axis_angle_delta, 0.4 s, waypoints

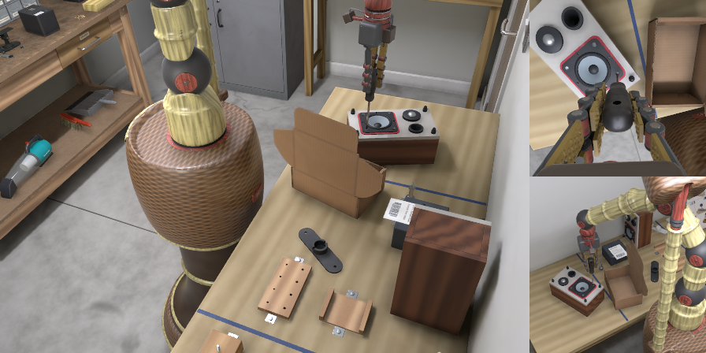R 452 242 268, 0 -2 -100, -23 -97 2, 29. Base. Camera 692 -876 935, -35 66 -66, 91 41 -7

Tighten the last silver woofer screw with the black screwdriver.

position: 0.1 0.1 -0.9; rotation: 0.00 0.00 -1.00 56.8; gripper: 2.1
base: 0.0 0.0 0.0
